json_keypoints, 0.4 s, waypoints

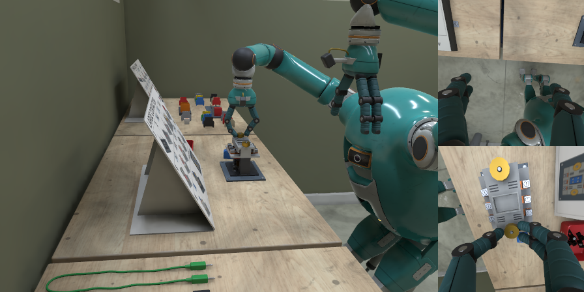R 517 -102 122, -1 0 -100, 99 -13 -1, 23, tips 0 -21 145, 12 19 146, -12 20 147. L 374 315 275, 0 0 -100, 0 -100 0, 126, tips 0 75 145, 12 -74 147, -12 -74 147. Base. Camera 761 980 443, -15 -94 -32, -99 15 3
{"right": {"points": [518.4, -102.0, 242.3, 495.8, -99.7, 122.6, 538.5, -105.3, 122.1], "thumb": [0.0, -20.5, 144.5], "index": [11.5, 18.9, 146.1], "middle": [-11.5, 20.2, 147.5]}, "left": {"points": [374.2, 315.2, 394.8, 374.4, 242.4, 274.6, 374.3, 388.5, 274.9], "thumb": [0.0, 75.1, 145.4], "index": [11.5, -74.1, 146.5], "middle": [-11.5, -74.1, 146.5]}, "base": [0.0, 0.0, 0.000]}

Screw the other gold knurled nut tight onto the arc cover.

{"right": {"points": [518.1, -103.9, 242.1, 502.3, -120.4, 122.3, 532.6, -89.3, 121.9], "thumb": [0.0, -20.5, 144.4], "index": [11.5, 18.7, 146.0], "middle": [-11.5, 20.8, 147.5]}, "left": {"points": [374.3, 315.1, 394.2, 374.4, 242.3, 274.1, 374.3, 388.4, 274.4]}, "base": [0.0, -0.1, 0.000]}
